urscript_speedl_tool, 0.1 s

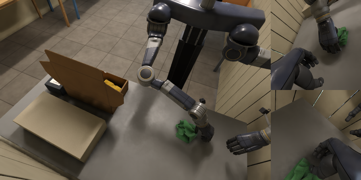R 405 835 309, -9 100 4, 91 10 -40, 25, tips 15 27 124, 21 67 125, 4 67 125, -13 67 122, -28 69 109. L 518 740 218, 0 100 0, 99 0 14, 40, tips 15 -19 124, 21 -74 126, 4 -74 126, -12 -75 122, -27 -77 109. Base. Camera 1642, 3 81 59, 100 -4 0

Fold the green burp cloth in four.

speedl(in_tool([0.001, 0.005, 0.004, 0.00, 0.00, 0.00]), a=5) # right
rq_move(190) # right
set_thumb([0.000, 0.000, 0.000]) # right
set_index([0.000, 0.000, 0.000]) # right
set_middle([0.000, 0.000, 0.000]) # right
set_ring([0.000, 0.000, 0.000]) # right
set_little([0.000, 0.000, 0.000]) # right
speedl(in_tool([0.000, 0.000, 0.000, 0.00, 0.00, 0.00]), a=5) # left
rq_move(149) # left
set_thumb([0.000, 0.000, 0.000]) # left
set_index([0.000, 0.000, 0.000]) # left
set_middle([0.000, 0.000, 0.000]) # left
set_ring([0.000, 0.000, 0.000]) # left
set_little([0.000, 0.000, 0.000]) # left
set_base([0.000, 0.000, 0.00])
